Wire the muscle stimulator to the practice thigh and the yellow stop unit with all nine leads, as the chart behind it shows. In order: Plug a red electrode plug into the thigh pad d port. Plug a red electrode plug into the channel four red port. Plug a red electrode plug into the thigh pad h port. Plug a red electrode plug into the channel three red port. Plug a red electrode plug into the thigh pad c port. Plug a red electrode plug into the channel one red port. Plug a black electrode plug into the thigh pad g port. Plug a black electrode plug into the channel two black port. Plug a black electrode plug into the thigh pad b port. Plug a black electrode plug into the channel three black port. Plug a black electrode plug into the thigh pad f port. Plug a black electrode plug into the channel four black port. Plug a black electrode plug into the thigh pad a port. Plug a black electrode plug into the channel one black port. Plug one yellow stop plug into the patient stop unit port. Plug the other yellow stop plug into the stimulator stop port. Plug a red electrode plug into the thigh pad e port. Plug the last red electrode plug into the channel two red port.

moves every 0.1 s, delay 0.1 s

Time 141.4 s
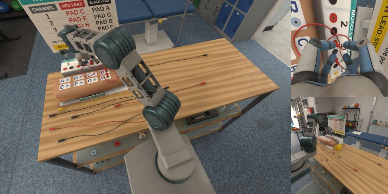C556 R416634413483585550549463579035t500473657i527500657m500527657r473500657e479564337 E482556

R516457480500489501500
R521466477501484501500
R524478478502482502500
R523489478502481502500
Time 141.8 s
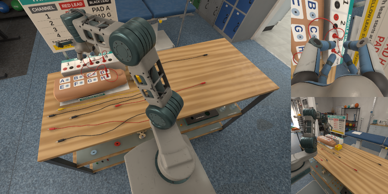C556 R422617404472583548535462586036t500473657i527500657m500527657r473500657e493554330 E482556

R522497479501480502500
R522501480501480503500
R524503480502480503500
R525506479502481502500
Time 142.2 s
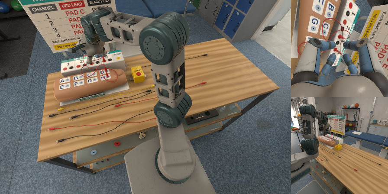C556 R431615395457580541511459591036t500473657i527500657m500527657r473500657e513549325 E482556

R525508479501481502500
R525510479500480503500
R527512480500480503500
R527514479500480503500
